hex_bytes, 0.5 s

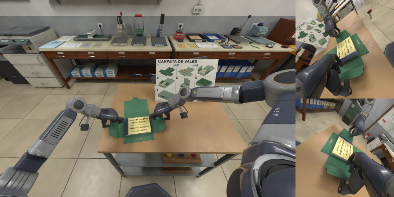R 74 556 378, -3 100 0, -100 -3 3, 28, tips 16 17 106, 16 77 107, 6 43 74, -10 40 66, -22 39 59. L -198 557 340, 2 100 1, -95 2 -31, 28, tips 16 -17 106, 16 -78 108, 6 -44 74, -10 -40 66, -21 -39 60. Base. Camera 586, 0 70 71, 100 0 0

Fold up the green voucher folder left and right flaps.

81E8C5778800800800B958017F37FD80080080080080080080080080080080080082472B770800800800B727FC812803800800800800800800800800800800800800800800800
